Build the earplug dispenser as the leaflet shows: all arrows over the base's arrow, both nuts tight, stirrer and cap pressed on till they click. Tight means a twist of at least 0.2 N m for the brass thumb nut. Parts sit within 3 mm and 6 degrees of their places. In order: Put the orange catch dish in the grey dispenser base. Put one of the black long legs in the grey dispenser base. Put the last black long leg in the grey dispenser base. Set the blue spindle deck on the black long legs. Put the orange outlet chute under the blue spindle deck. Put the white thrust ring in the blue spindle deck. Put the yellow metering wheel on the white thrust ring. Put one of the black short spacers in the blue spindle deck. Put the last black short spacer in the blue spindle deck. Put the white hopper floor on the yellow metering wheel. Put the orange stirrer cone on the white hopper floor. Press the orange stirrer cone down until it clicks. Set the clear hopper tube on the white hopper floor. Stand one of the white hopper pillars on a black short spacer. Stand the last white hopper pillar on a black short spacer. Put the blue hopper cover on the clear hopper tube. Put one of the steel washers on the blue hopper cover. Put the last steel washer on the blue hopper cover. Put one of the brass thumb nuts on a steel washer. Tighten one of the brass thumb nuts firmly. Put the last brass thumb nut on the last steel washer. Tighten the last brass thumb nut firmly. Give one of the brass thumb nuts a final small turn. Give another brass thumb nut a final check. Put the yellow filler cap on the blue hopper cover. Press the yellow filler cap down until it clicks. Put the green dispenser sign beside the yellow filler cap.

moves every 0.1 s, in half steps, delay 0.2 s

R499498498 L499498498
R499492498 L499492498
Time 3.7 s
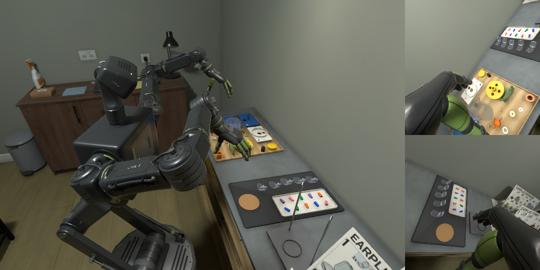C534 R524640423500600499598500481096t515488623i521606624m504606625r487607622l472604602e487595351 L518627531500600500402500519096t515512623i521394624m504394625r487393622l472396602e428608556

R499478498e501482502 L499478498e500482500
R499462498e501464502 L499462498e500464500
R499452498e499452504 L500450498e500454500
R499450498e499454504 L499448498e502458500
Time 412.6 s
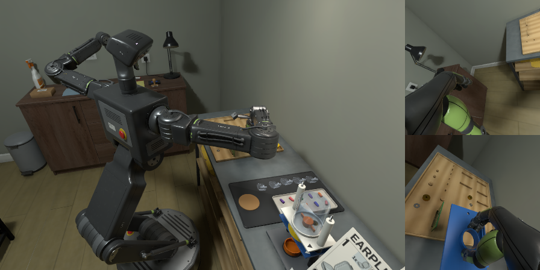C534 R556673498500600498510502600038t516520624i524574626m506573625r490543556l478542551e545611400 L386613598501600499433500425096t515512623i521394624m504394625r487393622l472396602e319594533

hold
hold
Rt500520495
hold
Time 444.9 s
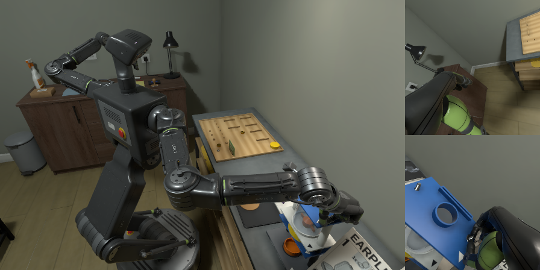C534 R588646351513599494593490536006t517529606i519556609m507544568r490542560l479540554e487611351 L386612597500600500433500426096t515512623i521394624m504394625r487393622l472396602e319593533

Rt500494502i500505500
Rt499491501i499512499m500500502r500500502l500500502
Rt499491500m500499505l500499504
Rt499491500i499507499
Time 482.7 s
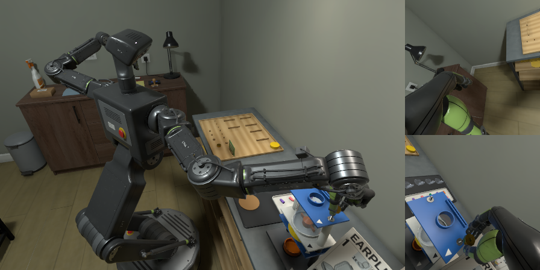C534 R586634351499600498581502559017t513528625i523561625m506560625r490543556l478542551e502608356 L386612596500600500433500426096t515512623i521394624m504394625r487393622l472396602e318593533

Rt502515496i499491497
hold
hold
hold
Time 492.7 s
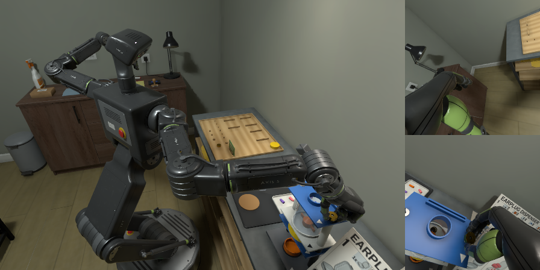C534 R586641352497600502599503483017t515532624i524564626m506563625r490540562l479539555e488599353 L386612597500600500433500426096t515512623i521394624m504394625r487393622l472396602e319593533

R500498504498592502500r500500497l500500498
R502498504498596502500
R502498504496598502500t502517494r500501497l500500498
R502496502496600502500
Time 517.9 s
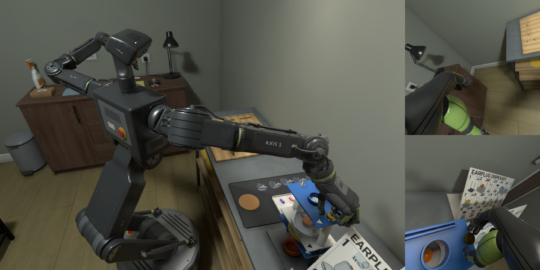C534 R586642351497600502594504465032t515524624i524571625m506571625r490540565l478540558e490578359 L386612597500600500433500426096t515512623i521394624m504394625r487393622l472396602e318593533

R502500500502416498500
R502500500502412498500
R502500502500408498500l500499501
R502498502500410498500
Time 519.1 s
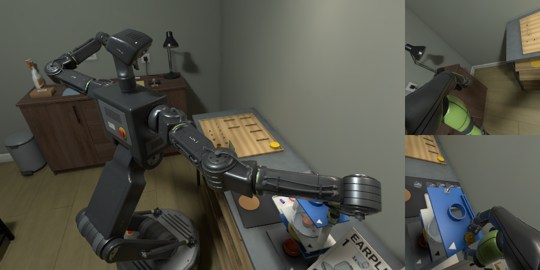C534 R586641351498600502560499580032t515524624i523571625m506571625r490540566l479539560e510604361 L386612596500600500433500426096t515512623i521394624m504394625r487393622l472396602e318593533

hold
R500500504
hold
hold
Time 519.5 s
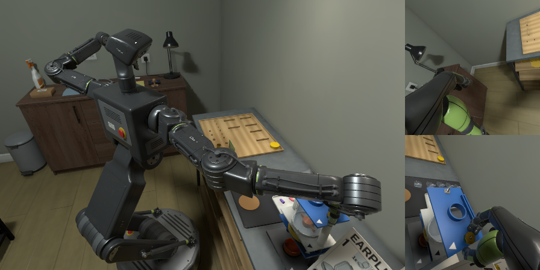C534 R586641351497600502560500580032t515524624i523571625m506571625r490540566l479539560e510604361 L386612597500600500433500426096t515512623i521394624m504394625r487393622l472396602e318593533

hold
R500498504500504500500t500504500i500495500m500495500
R500498504500508500500
R498496502498518500500i500495500m500495500
R498496502498532502500t500503500i500495500m500495500
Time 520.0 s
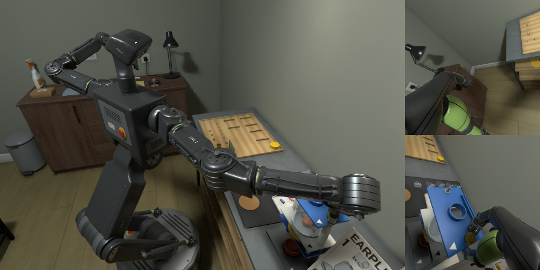C534 R586642351498600502563500578026t515526624i524567625m506567625r490540566l479539560e509605360 L386612597500600500433500426096t515512623i521394624m504394625r487393622l472396602e318593533

R498498502498562502500t500503500i500495500m500495500e427480471
R498498502498590502500i500500499m500499500
R496496502498596500500i500498499m500498499
R498498502498592500500t501508498i499494498m500494497r500500498l500501498
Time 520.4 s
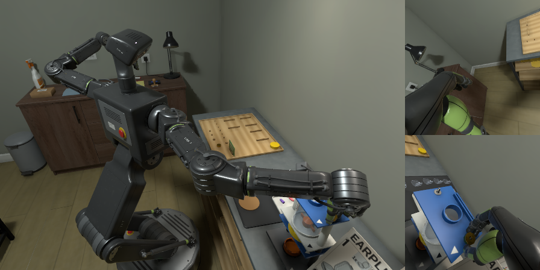C534 R586642351497600502585502552021t514528624i524564626m506564626r490540566l479539560e495600355 L386612596500600500433500426096t515512623i521394624m504394625r487393622l472396602e319594533

R500498504498588500500t502514496i498490498m499490496r500500497l501500497
R500498504498586500500t502516495i498489497m499490496
R500498502498586502500i498489497r500500497l501501497
R500498502498586502500t503516495m500492497r500500497l501501497
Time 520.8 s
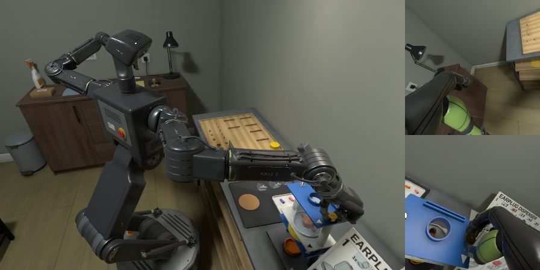C534 R586642352497600502599503487018t514531624i524564625m506563625r490540564l479539558e488584357 L386612597500600500433500426096t515512623i521394624m504394625r487393622l472396602e319594533

R500498502496588502500t502515495e545436548
R500498502498594502500t502511497i499492498m500495498r500500497l500500498
R502498502498600502500t502513496i499491497m500494498l500500498
R502498504498606502500t502515495i498490497m500493497r500500497l500500498
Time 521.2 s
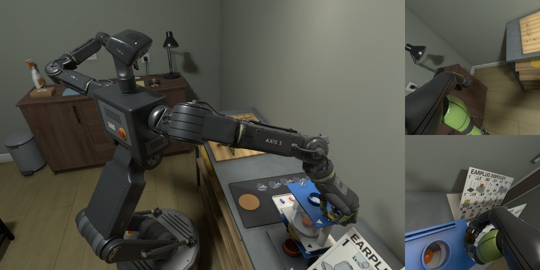C534 R586642351497600502565504424017t514531624i524564625m506562625r490540561l479540554e497570367 L386612597500600500433500426096t515512623i521394624m504394625r487393622l472396602e318593533

R502498504498606502500t503517495l500501498
R502498502498606502500r499501498
R502498502498604502500e589542544
R502500502498574502500l500501499
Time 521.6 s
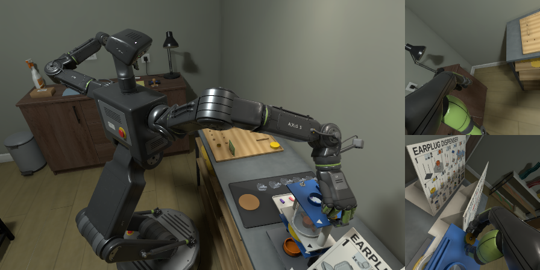C534 R586642351498600502502502400017t514531624i524563625m506562625r491540558l479541552e515571376 L386612597500600500433500426096t515512623i521394624m504394625r487393622l472396602e318593533

R500500502500532502500r500501499
R500498502
Rt504516495r500501499
R500498502500500500500t503510497i499494498m500496498
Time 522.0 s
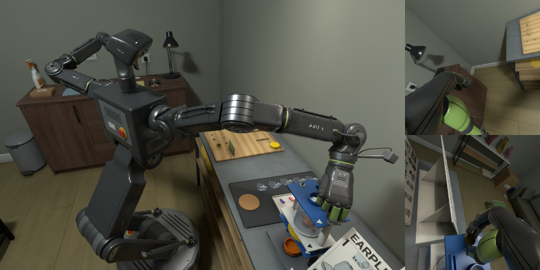C534 R586642351497600502459501409017t513531624i524563625m506562625r490541557l478542551e523576381 L386612597500600500433500426096t515512623i521394624m504394625r487393622l472396602e318593533

Rt501505499i500497499m500498499
R502498502500496500500t500499500i500501500m500501500
R502498502500490500500t500498500i500502500m500502500
R500498500500480498500t500496500i499504500m500504500
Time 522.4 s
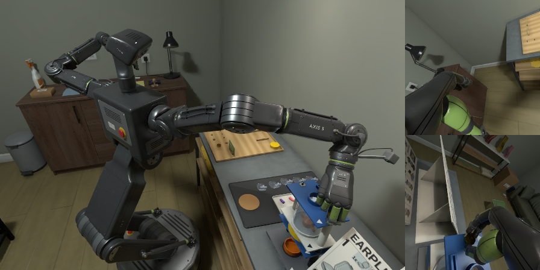C534 R586642351497600502460501408019t514530624i524564625m506563625r490542556l478542551e523576380 L386612597500600500433500426096t515512623i521394624m504394625r487393622l472396602e318593533

R500498500502452498500t501494500i500506500m500507500r500499502l500499501
R500496502502418498500t501494500i500505500r500498506l501498505
R498496502502400498500t501497500l500499504
R496498502502394498500l500499503e414476458
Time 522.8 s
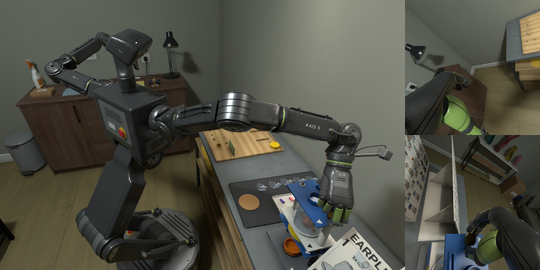C534 R586642351497600502485502401028t514525624i524569625m506568625r490541557l478541551e514571376 L386612597500600500433500426096t515512623i521394624m504394625r487393622l472396602e318593533

R498498502502394498500r500500502l500500502
R498498502502394498500r500500502
R500498502502400496500r500500502l500500502
R502498500502410496500r500500502l500500502
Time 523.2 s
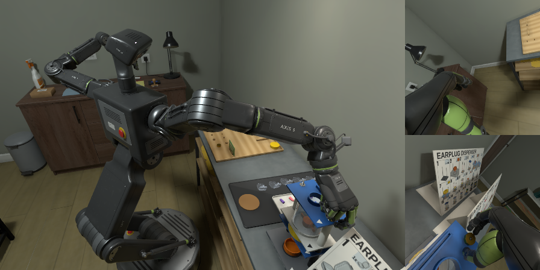C534 R586642352497600503560504420032t514523624i524570625m506570625r490540562l478540556e497570366 L386612597500600500433500426096t515512623i521394624m504394625r487393622l472396602e318593533

R502498500500418498500r500500502
R502500500500418498500r500500502
R500500502502418498500l501500501
R500500502502414498500
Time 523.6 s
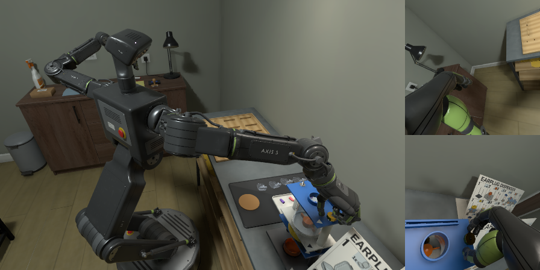C534 R586642352497600502597503475032t514523624i524570625m506570625r490540565l478540558e488585356 L386612597500600500433500426096t515512623i521394624m504394625r487393622l472396602e318593533

R500498500500410498500
R502498500500408498500l500499501
R502498502500408498500
R502498502500412498500
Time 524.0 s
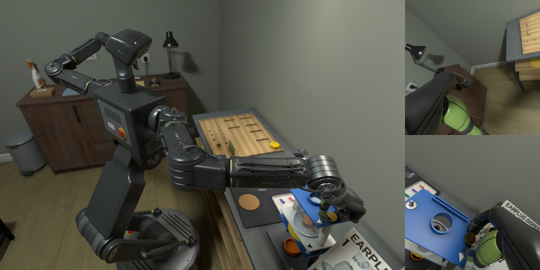C534 R586642351498600502593501538032t514523624i524570625m506571625r490540566l479540559e495601354 L386612597500600500433500426096t515512623i521394624m504394625r487393622l472396602e319593533

R500498504500438500500
R498500504500474500500
R498498500
hold
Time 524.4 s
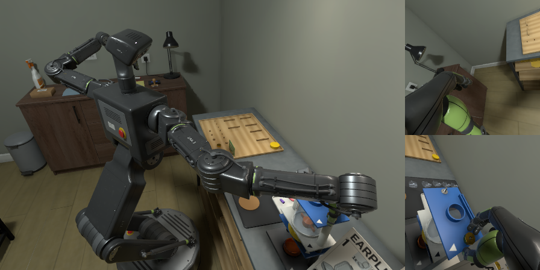C534 R587642352498600502561499579032t514523624i524570625m506571625r490540566l479539560e510604360 L386612597500600500433500426096t515512623i521394624m504394625r487393622l472396602e319593533

hold
R500498504498504502500t501501500i500498500m500498500
R500498504498508502500t501504500i500495500m500495500
R500498502500518500500
